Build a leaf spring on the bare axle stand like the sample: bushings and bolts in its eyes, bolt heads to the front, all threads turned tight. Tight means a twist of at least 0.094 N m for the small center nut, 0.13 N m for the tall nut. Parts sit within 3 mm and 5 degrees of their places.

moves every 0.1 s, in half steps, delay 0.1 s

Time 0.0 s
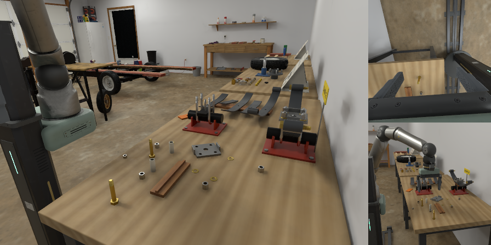C522 R411529336500600500410500544110e389450421

hold
B500500498
B500500493
B501500487
B501500480
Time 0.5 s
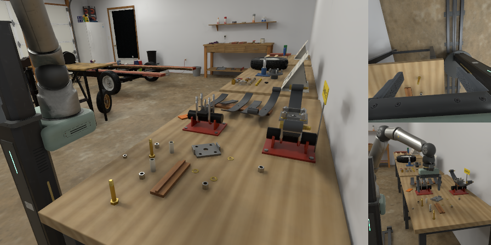C522 R410529335500600500411500545110e389450421

B502500473
B502500466
B502500460
B502500454
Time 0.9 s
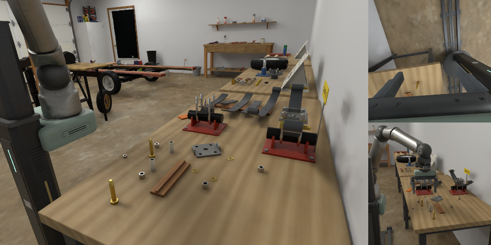C522 R399529333500600500415500553110e386450420

B503500449
B504501444
B504501439
B504501434
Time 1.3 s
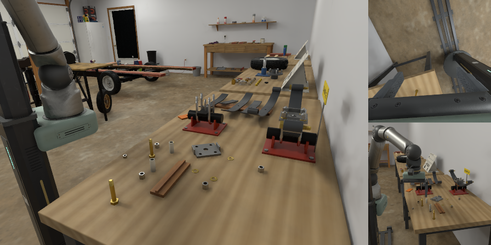C522 R378529330500600500425500566110e381450418

B504501430
B505501427
B505502424
B505503421
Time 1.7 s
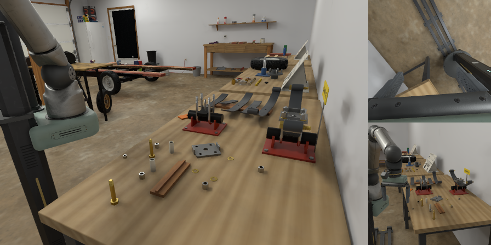C522 R347529334500600500443500582110e370450419

B505503419
B505503418
B505504417
B505504417
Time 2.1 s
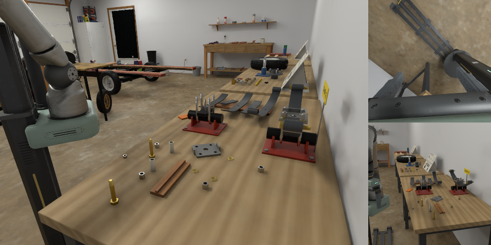C522 R317529346500600500466500594110e361450422

B505504417
B504504418
B503505419
B503505421
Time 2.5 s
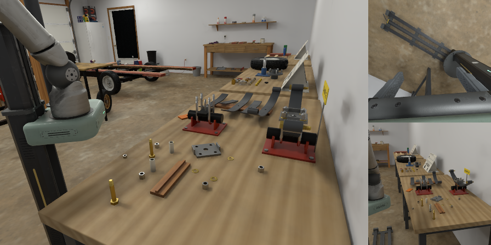C522 R293529362500600500487500599110e354450426

B503504423
B503504426
B502504430
B501504433
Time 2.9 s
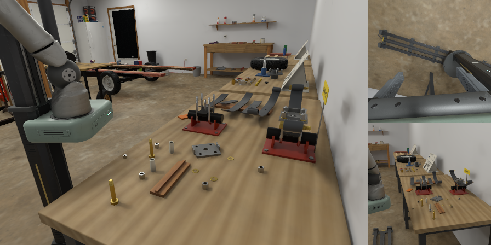C522 R270529388500600500513500599110e344450436

B501504438
B501504443
B501503448
B501503453
